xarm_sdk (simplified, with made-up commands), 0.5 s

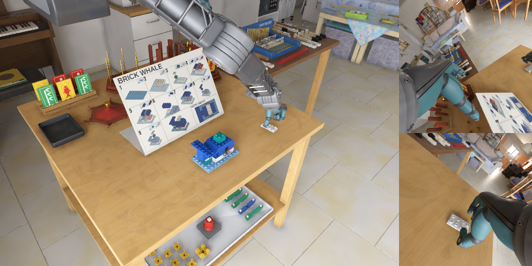R 568 -389 26, 0 1 -100, 99 10 0, 27, tips 16 18 106, 16 76 108, 6 43 74, -10 40 66. L 457 -51 379, 0 0 -100, -100 0 0, 96, tips 15 12 123, 21 -106 124, 4 -106 125, -13 -107 122. Base. Camera -290 -932 747, 51 59 -62, 76 -65 0
right.set_servo_cartesian([568.1, -389.4, 26.0, -179.8, -0.4, 96.0])
right.set_gripper_position(239)
right.move_thumb(16.5, 17.8, 106.3)
right.move_index(16.1, 76.1, 107.5)
right.move_middle(6.1, 43.4, 73.9)
right.move_ring(-9.8, 40.5, 65.7)
left.set_servo_cartesian([457.2, -50.7, 378.8, 180.0, 0.0, -90.0])
left.set_gripper_position(850)
left.move_thumb(15.1, 12.0, 123.1)
left.move_index(21.1, -105.7, 124.2)
left.move_middle(4.0, -106.3, 125.3)
left.move_ring(-12.5, -106.8, 121.6)
base.move(0.0, 0.0, 0.0)

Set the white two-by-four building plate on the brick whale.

right.set_servo_cartesian([565.8, -388.0, -2.9, -179.8, -0.4, 96.0])
right.move_thumb(16.3, 17.8, 106.3)
right.move_index(16.3, 76.4, 107.6)
right.move_middle(6.1, 43.4, 74.0)
right.move_ring(-9.8, 40.5, 65.8)
left.set_servo_cartesian([457.2, -50.7, 378.6, 180.0, 0.0, -90.0])
base.move(-0.2, 0.0, 0.0)
